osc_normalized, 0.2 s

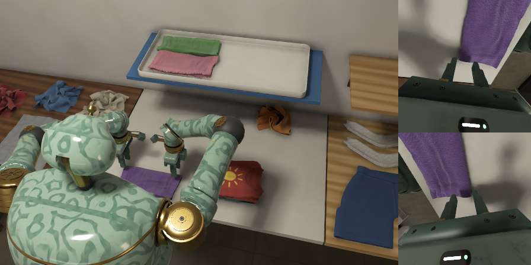R 457 -73 59, -11 0 -99, 99 0 -11, 37. L 458 142 57, -11 -1 -99, -99 -1 11, 36. Base. Camera -325 -414 1217, 64 19 -74, 24 -97 -4

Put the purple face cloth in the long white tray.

[0.003, -0.017, -0.089, 0.000, 0.000, 0.000, 0.33, -0.002, -0.005, -0.078, 0.000, 0.000, 0.000, 0.34, 0.000, 0.000, 0.000]
